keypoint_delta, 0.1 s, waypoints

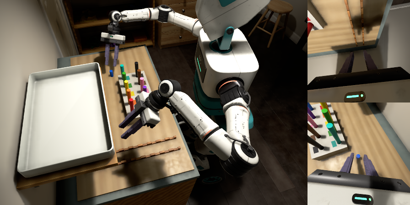R -247 837 983, -14 82 -56, -97 0 25, 39. L -113 727 458, -66 73 -18, 26 0 -96, 39. Base. Camera 929, 0 77 64, 100 0 0

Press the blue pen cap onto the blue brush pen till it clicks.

R501507499499500500499500500 L500500500
